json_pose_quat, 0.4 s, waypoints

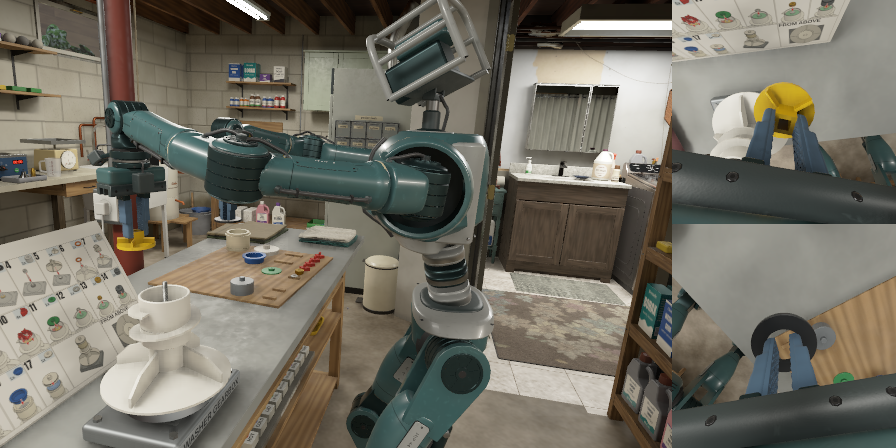R 505 -25 271, 0 0 -100, 91 -41 0, 13. L 577 245 291, 0 0 -100, -42 -91 1, 20. Base. Camera 82 978 507, 14 -96 -22, -99 -16 5
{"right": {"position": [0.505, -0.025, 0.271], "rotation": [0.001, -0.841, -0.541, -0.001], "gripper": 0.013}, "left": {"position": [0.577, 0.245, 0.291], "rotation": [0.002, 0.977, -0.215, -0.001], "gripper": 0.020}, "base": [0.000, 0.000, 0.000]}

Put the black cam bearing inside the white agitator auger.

{"right": {"position": [0.504, -0.025, 0.272], "rotation": [-0.002, -0.845, -0.535, -0.004], "gripper": 0.016}, "left": {"position": [0.576, 0.246, 0.291], "gripper": 0.000}, "base": [-0.006, 0.066, 0.136]}
